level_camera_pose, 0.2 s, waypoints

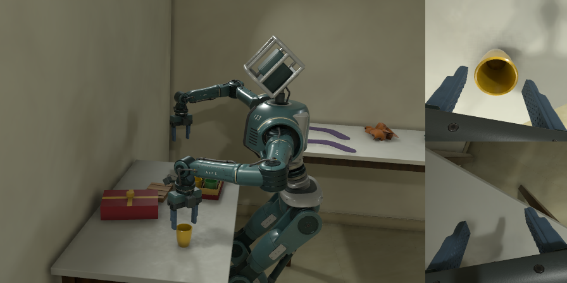R -132 687 2150, 1 100 0, 80 -1 60, 71. L -65 742 1356, 0 100 0, 80 0 60, 71. Base. Camera 829, 1 31 95, 100 -5 0
R467672787501600500580499560071 L484685589500600500580500560071 B500500500

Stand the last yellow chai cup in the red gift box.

L484690589
